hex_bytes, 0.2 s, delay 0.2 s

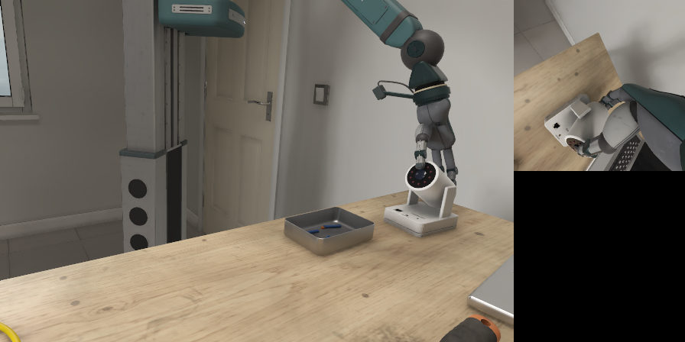R 340 160 649, -22 76 -61, 74 54 41, 79, tips 15 1 124, 21 95 125, 4 96 125. Camera 255, 2 26 97, 100 -6 0

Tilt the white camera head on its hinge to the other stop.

8567FF7F98165EE579543800800800800800800800800800
